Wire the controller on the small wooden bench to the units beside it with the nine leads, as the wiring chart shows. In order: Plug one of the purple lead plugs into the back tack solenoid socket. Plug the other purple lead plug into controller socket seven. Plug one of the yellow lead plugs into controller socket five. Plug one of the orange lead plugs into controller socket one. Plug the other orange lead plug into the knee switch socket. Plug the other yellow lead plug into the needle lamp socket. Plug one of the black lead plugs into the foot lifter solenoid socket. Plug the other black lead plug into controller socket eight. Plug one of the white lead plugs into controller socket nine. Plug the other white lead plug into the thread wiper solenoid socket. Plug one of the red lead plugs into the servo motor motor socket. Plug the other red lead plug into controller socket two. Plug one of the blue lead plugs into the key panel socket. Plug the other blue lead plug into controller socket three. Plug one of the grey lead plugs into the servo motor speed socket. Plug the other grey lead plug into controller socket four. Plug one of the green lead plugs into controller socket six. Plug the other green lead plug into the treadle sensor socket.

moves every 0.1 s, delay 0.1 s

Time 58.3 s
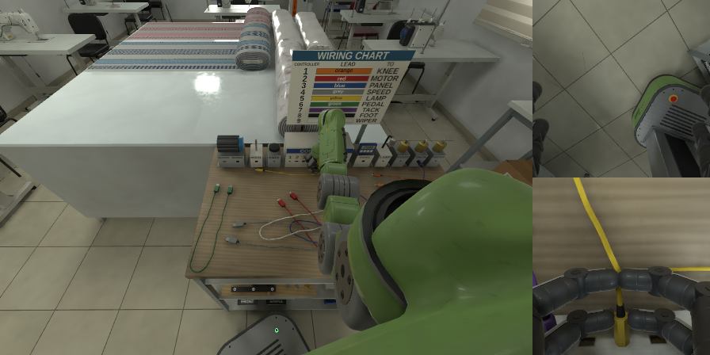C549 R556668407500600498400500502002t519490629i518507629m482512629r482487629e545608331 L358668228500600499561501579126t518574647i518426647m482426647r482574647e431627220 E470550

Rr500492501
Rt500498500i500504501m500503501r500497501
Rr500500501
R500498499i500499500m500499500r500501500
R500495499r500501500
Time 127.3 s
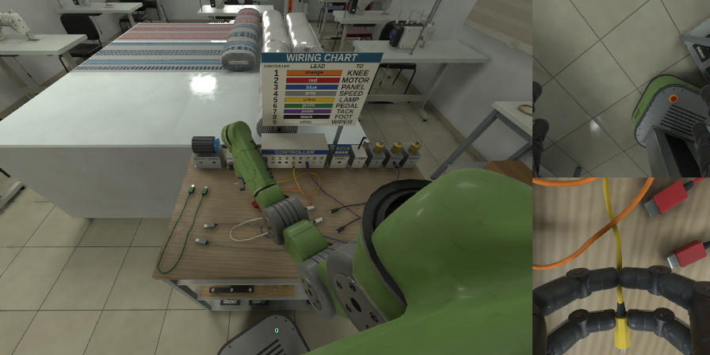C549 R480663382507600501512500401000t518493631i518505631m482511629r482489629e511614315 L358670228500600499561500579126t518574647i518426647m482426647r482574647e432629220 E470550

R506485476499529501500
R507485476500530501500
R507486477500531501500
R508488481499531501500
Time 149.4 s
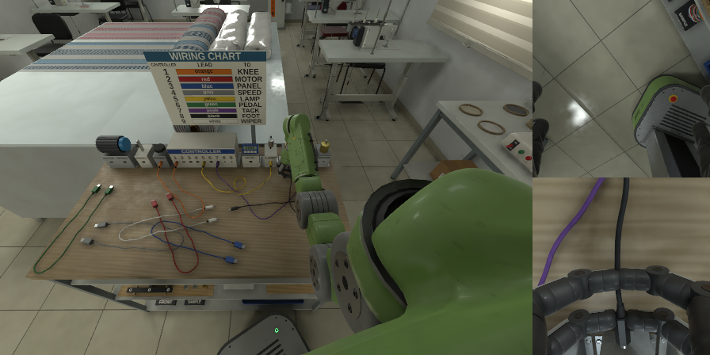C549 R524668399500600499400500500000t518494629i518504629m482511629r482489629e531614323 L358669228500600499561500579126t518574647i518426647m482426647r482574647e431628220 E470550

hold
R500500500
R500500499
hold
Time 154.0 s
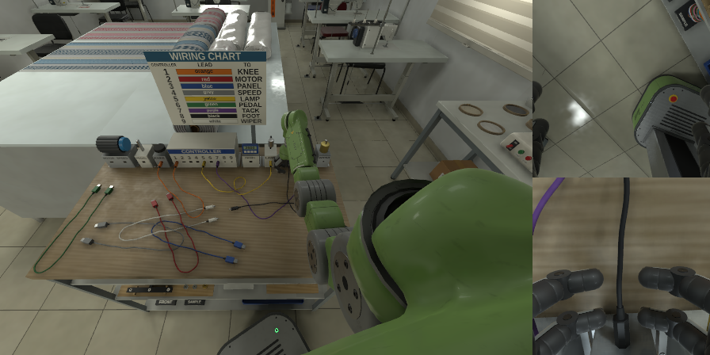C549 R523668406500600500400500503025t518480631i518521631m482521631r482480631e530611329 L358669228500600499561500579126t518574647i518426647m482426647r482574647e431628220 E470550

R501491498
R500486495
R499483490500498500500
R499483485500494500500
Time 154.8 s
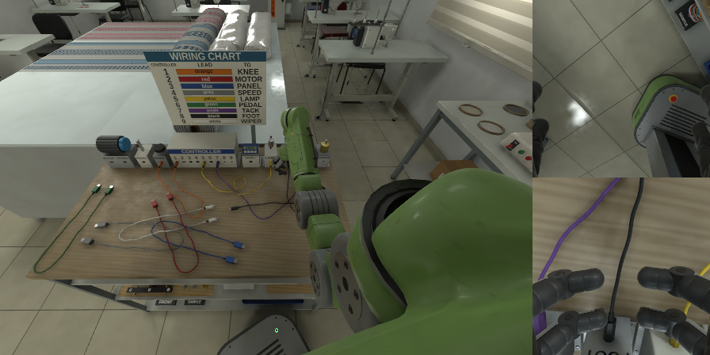C549 R522659396500600501402500481024t518480631i518520631m482520631r482481631e530612322 L358669228500600499561501579126t518574647i518426647m482426647r482574647e431628220 E470550

R494504476499469500500
R494504477500469500500e499501481
R493504477500469500500e499499480 Le500499500
R493505478499469499500
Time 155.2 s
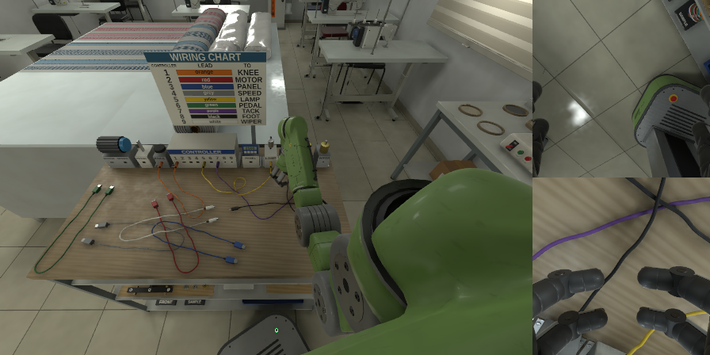C549 R519662386500600501421500439024t518480631i518520631m482520631r482481631e530615312 L358670228500600499561501579126t518574647i518426647m482426647r482574647e431628220 E470550

R493505478499469500500
R492504479500469500500
R492504479500469500500
R491504479499469500500
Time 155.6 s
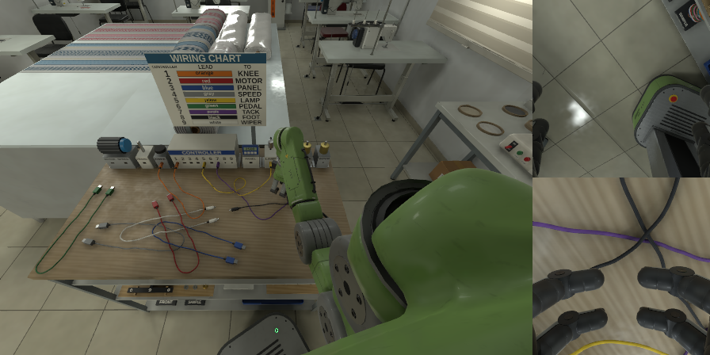C549 R516665377500600501458501409024t518480631i518520631m482520631r482481631e530616303 L358670228500600499561501579126t518574647i518426647m482426647r482574647e431629221 E470550

R491504479499469500500
R490504479500469500500
R490504480500471500500
R491504483499474500500
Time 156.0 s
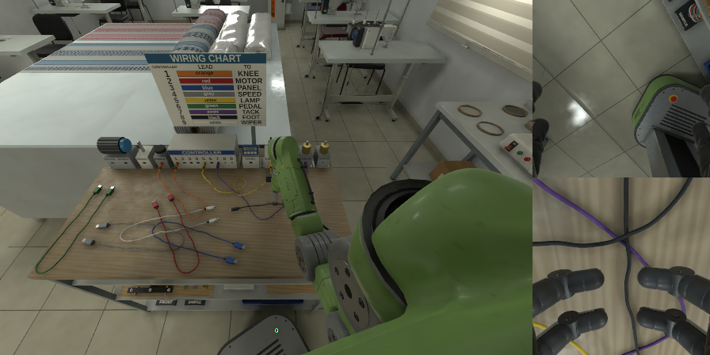C549 R511666368500600501504501400024t518480631i518520631m482520631r482481631e530616294 L358670228500600499561500579126t518574647i518426647m482426647r482574647e431629221 E470550

R493503487499480500500
R496502491500487500500
R498501495500493500500
hold
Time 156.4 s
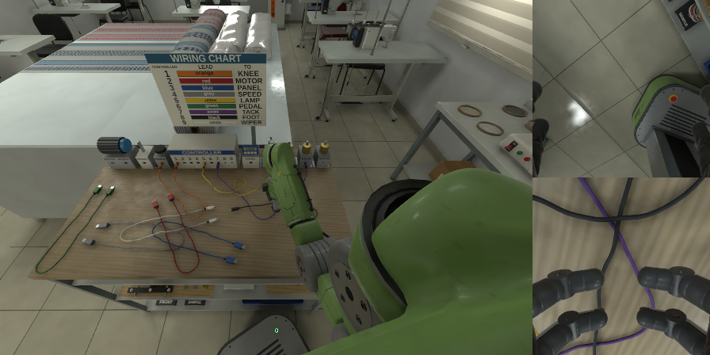C549 R508668363501600500531500405024t518480631i518520631m482520631r482481631e530616290 L358670228500600499561500579126t518574647i518426647m482426647r482574647e431629221 E470550

R501500499
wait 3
B500501500
B505508500
B512520500
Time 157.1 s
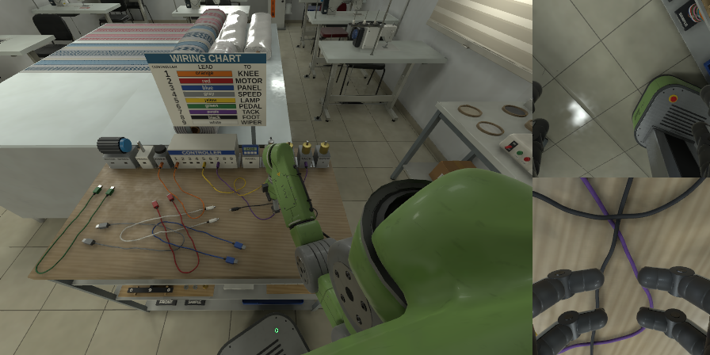C549 R508668362501600500531500405024t518480631i518520631m482520631r482481631e530616289 L358670228500600499561500579126t518574647i518426647m482426647r482574647e431629221 E470550

B519532500
B524541500
B527546501
B526544501
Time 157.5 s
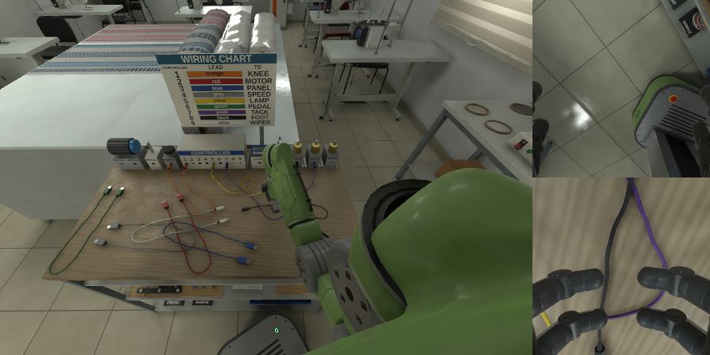C549 R507668362500600500531500405024t518480631i518520631m482520631r482481631e527616289 L356670228499600499561501579126t518574647i518426647m482426647r482574647e429629221 E470550

B521535500
R506499499500500501500 B514523500
hold
hold
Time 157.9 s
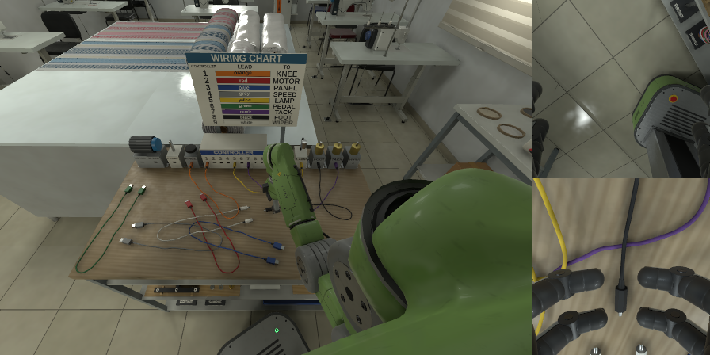C549 R510668362501600500531500405024t518480631i518520631m482520631r482481631e534616289 L360672228501600500561500579126t518574647i518426647m482426647r482574647e436629221 E470550

hold
R500500500
hold
hold
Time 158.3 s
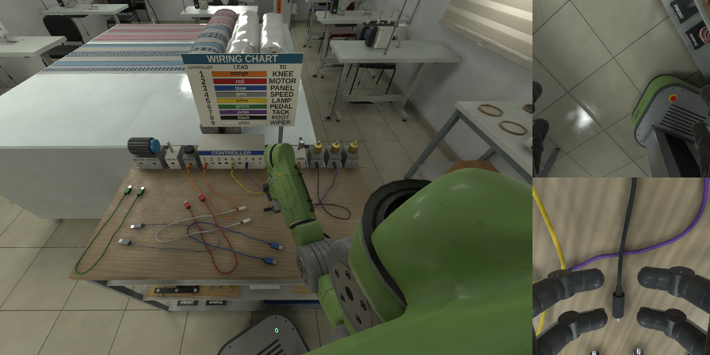C549 R507668362500600500531500405024t518480631i518520631m482520631r482481631e528616289 L357670228499600500561501579126t518574647i518426647m482426647r482574647e430629221 E470550

hold
hold
hold
hold
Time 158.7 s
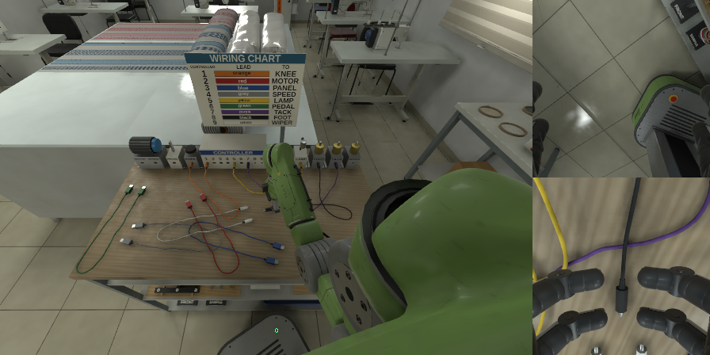C549 R509668362501600500532500405024t518480631i518520631m482520631r482481631e531616289 L358671228500600499561500579126t518574647i518426647m482426647r482574647e432629221 E470550

R501504499500501500500
R500509499500503500500
R500513499500504500500
R501517499500504501500
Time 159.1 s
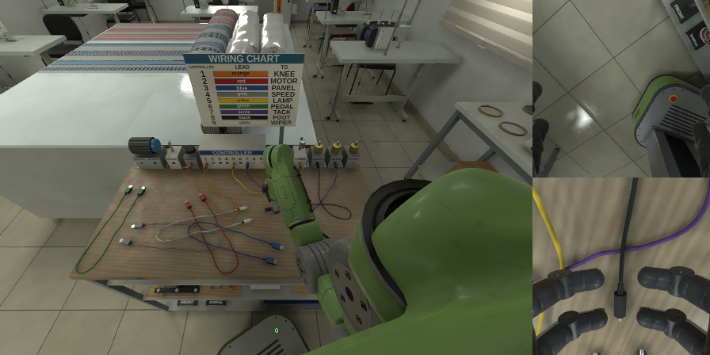C549 R508670362500600500530500404024t518480631i518520631m482520631r482481631e530617289 L358670228500600499561500579126t518574647i518426647m482426647r482574647e431629221 E470550

R502516499500503501500
R502513499
R501508499501501500500
R500504499
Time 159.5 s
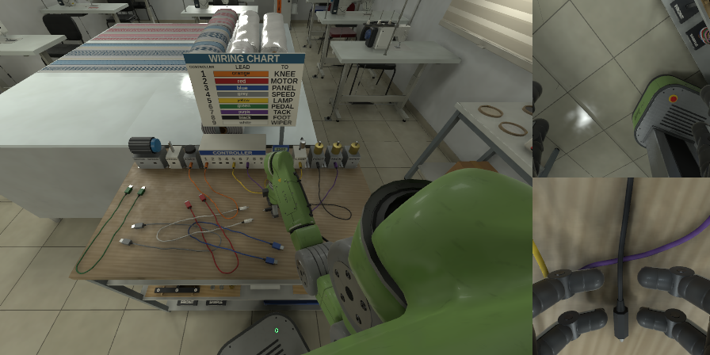C549 R508677362500600499525500403024t518480631i518520631m482520631r482481631e530621289 L358670228500600499561500579126t518574647i518426647m482426647r482574647e431629221 E470550

R500502499
hold
hold
Rt500502500i500497500m500497500r500503500
Rt500504500i500495500m500495500r500505500
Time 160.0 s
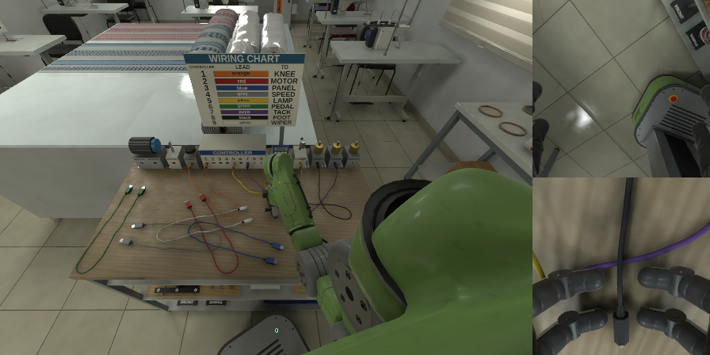C549 R508678362500600500525500403023t518481631i518520631m482520631r482481631e530621288 L358670228500600499561500579126t518574647i518426647m482426647r482574647e431629221 E470550

Ri500495500m500495500r500505500
Rt500504500i500495500m500495500r500505500
Rt500503500i500495500m500495500r500505500
Rt500503500i500495500m500495500r500505500
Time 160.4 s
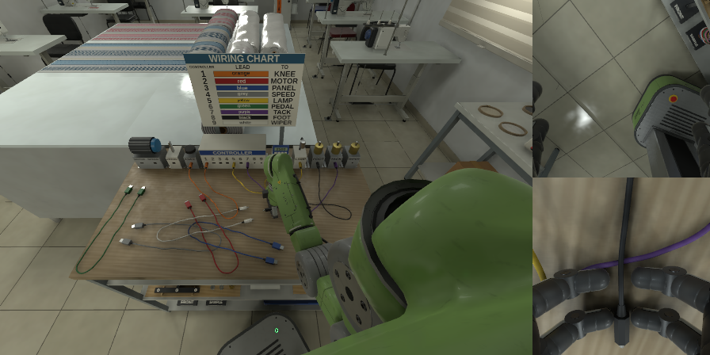C549 R508678362500600500525500403013t518485631i518514631m482514631r482486631e530621288 L358670228500600499561500579126t518574647i518426647m482426647r482574647e431629221 E470550

Rt500503500i500495500m500499500r500500499
Rt500504500i500495500r500499500
Rt500504500i500495500
Rt500504500i500495500
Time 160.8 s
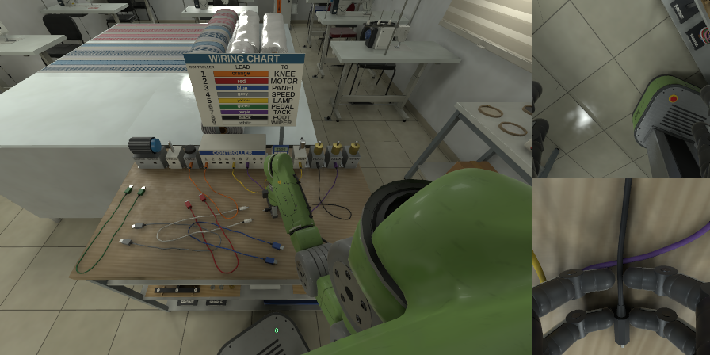C549 R508678362500600500525500403004t518489631i518509631m482513631r482486631e530621288 L358670228500600499561500579126t518574647i518426647m482426647r482574647e431629221 E470550

Rt500504500i500495500
Rt500504500i500494500
Rt500505499i500494499
Rt500503497i500494496m500494497r500506497
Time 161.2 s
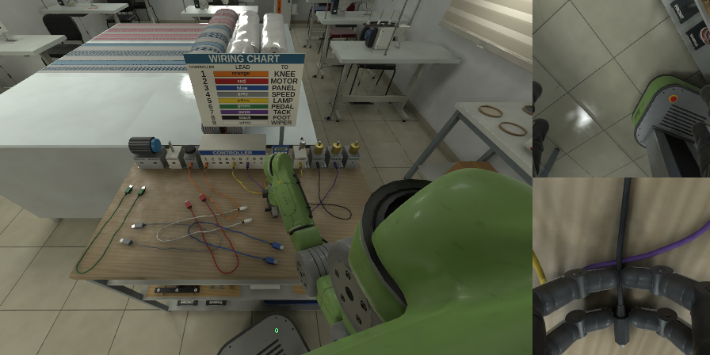C549 R508677362500600500525500403000t518491632i518507632m482513631r482486631e530621289 L358670228500600500561500579126t518574647i518426647m482426647r482574647e431629221 E470550

Rt500510492i500484488m500484491r500516491
Rt500516487i500476480m500476483r500524483
Rt500517487i500475479m500475482r500525482
R501498499i500476481m500476483
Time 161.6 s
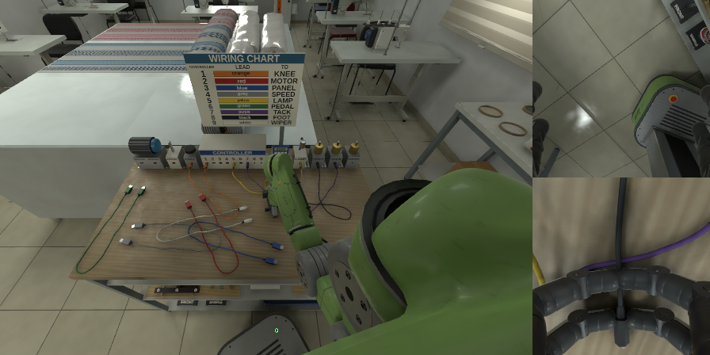C549 R508678362500600500525500403000t518494629i518503629m482511629r482488629e530621288 L358670228500600499561500579126t518574647i518426647m482426647r482574647e431629221 E470550

R501496499t501514490i500478483r500524484
R501493499
R501490500
R501487500i500477482
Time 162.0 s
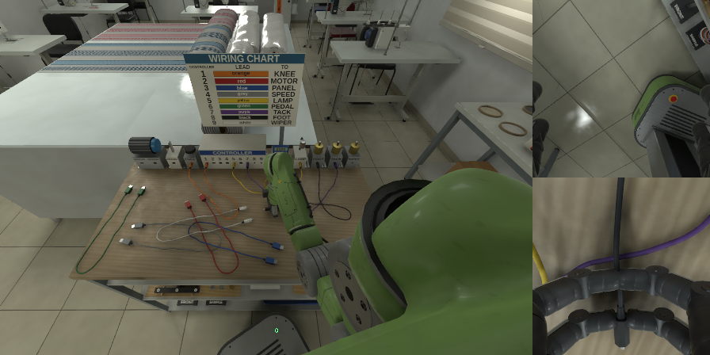C549 R508676362500600500525500403000t518494629i518503629m482511629r482488629e530621288 L358670228500600499561500579126t518574647i518426647m482426647r482574647e431629221 E470550

R501485500
R500484499t500515489
R501485499
R501488499
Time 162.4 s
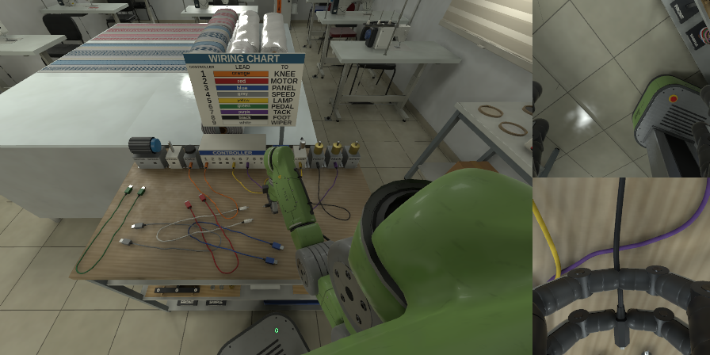C549 R508669362500600501525501403000t519494629i518504629m482511629r482488629e530618289 L358670228500600499561500579126t518574647i518426647m482426647r482574647e431629221 E470550

R501492500
R501496500499500500500
hold
hold
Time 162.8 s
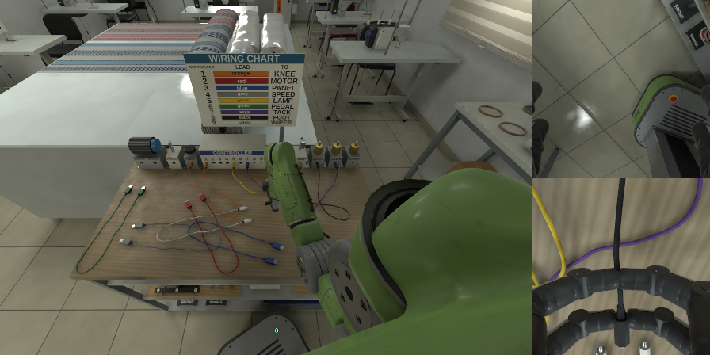C549 R508667362500600500525500403000t519494629i518504629m482511629r482488629e530617289 L358670228500600499561500579126t518574647i518426647m482426647r482574647e431629221 E470550

hold
R498498502500503500500
R496496506499508500500
R493496511497514500500
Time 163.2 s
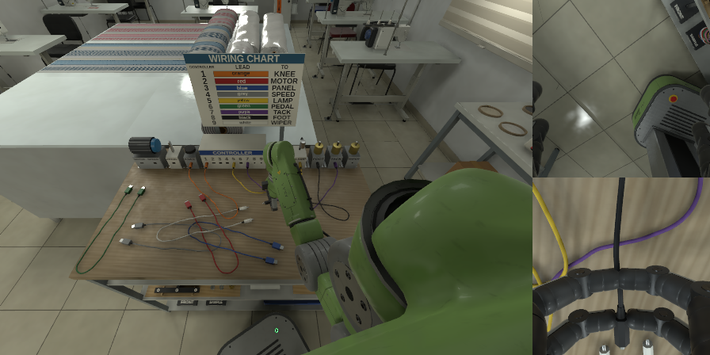C549 R508666363500600499521499402000t519494629i518504629m482511629r482488629e530616290 L358670228500600500561500579126t518574647i518426647m482426647r482574647e431629221 E470550

R491495515495520500500
R490495517494526500500
R489496516494530501500
R489497514494531502500
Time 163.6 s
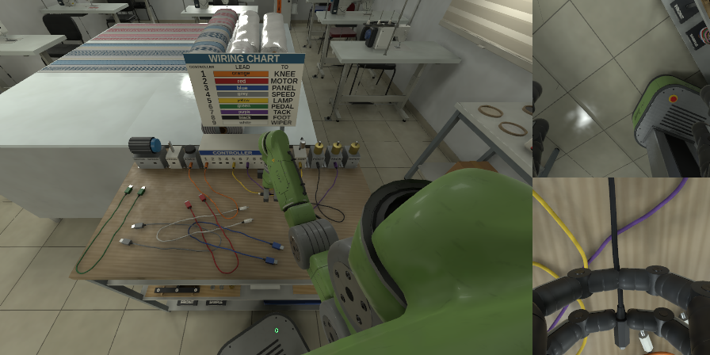C549 R503664369498600491488491401000t519494629i518504629m482511629r482488629e526614300 L358670228500600499561500579126t518574647i518426647m482426647r482574647e431629221 E470550

R490497513494530502500
R490498513494530503500
R489498513495531504500
R488498513495531505500
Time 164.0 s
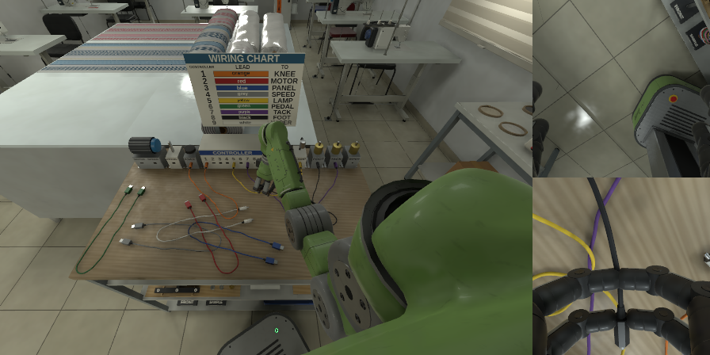C549 R498664375489598484445481419000t519494629i518504629m482511629r482488629e525613311 L358670228500600500561500579126t518574647i518426647m482426647r482574647e432629221 E470550

R487498514496530506500
R487498514497530506500
R487498514497531506500
R488498515498531507500
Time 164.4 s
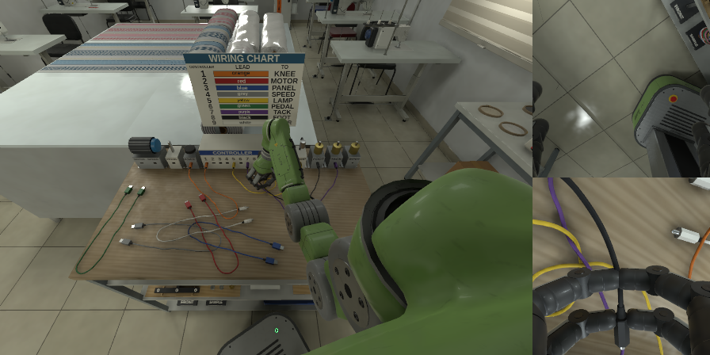C549 R491663382475596486416471453000t519494629i518504629m482511629r482488629e525617316 L358670228500600499561500579126t518574647i518426647m482426647r482574647e432629220 E470550

R488499516499529507500
R489503517499525506500
R491506518500520505500
R495509518501513504500
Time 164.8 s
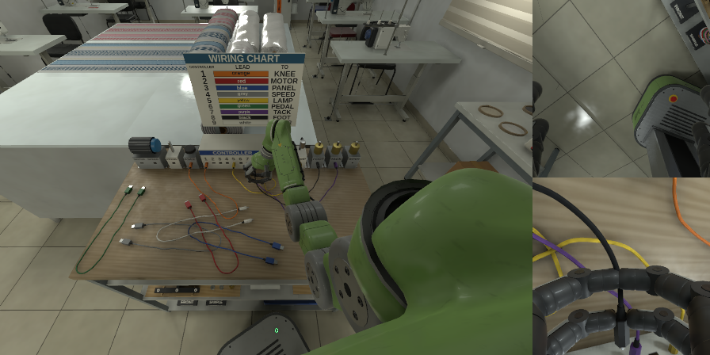C549 R486664390463593496408463491000t519494629i518504629m482511629r482488629e525621318 L358670228500600500561500579126t518574647i518426647m482426647r482574647e431629220 E470550

R498512518501507502500
R499511516
R500508513
R501504508
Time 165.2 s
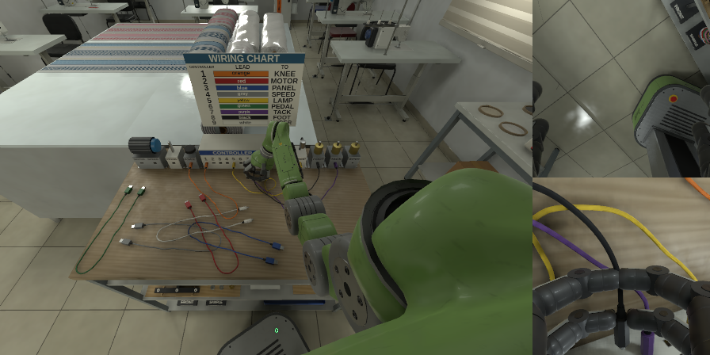C549 R484668398460592499408460500000t519494629i518504629m482511629r482489629e525620322 L358670228500600499561500579126t518574647i518426647m482426647r482574647e432629220 E470550

R501501503
hold
hold
R501499500
